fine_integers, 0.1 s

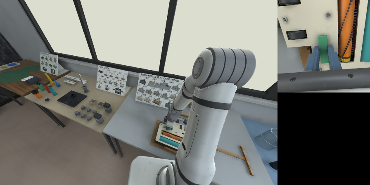R 391 -20 59, 0 0 -100, -96 27 -1, 17. Base. Camera 7 160 735, 74 9 -66, 12 -99 0
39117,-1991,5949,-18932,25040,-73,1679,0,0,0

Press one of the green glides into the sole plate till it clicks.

39130,-1989,6228,-18933,25057,-57,2679,2,0,-3
